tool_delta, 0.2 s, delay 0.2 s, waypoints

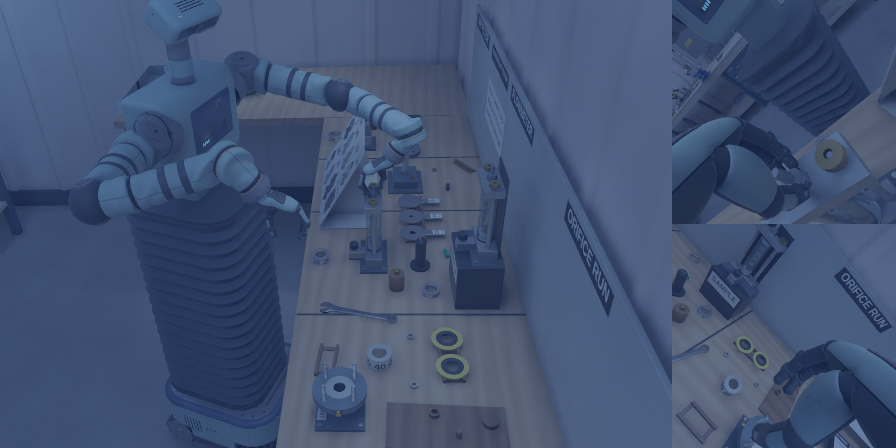R -135 766 1097, 0 100 0, 100 0 -4, 40, tips 12 13 104, 20 65 105, 5 66 105. L 65 918 1503, 0 100 0, 99 0 11, 14, tips 14 -26 104, 19 -53 105, 4 -53 105. Base. Camera 1148, -2 56 83, 100 4 0

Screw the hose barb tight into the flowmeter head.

R499500500500500500501t500499500i501500500m500500500 L499499499500500491499t500501500i500499500m500499500 B500499500
